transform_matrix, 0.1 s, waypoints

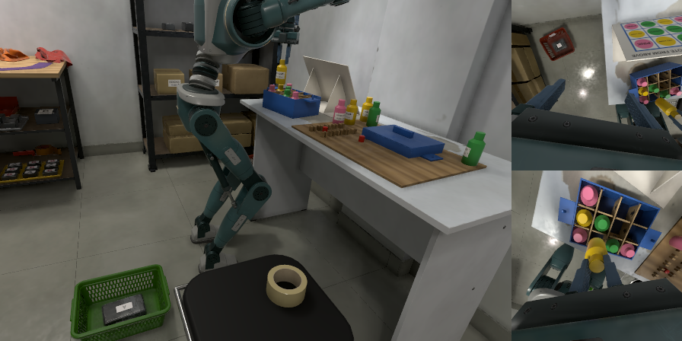R 296 41 976, -1 1 -100, 73 -68 -1, 25. L 482 351 1108, 1 0 -100, -26 -97 0, 110. Base. Camera -321 -1284 1119, 33 84 -43, 94 -34 7
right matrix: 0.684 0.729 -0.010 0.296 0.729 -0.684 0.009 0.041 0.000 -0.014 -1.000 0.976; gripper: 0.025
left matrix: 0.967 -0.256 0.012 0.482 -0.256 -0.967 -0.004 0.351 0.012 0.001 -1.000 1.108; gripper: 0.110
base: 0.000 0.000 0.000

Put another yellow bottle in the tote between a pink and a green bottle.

right matrix: 0.685 0.728 -0.010 0.297 0.728 -0.685 0.010 0.042 0.000 -0.014 -1.000 0.931; gripper: 0.017
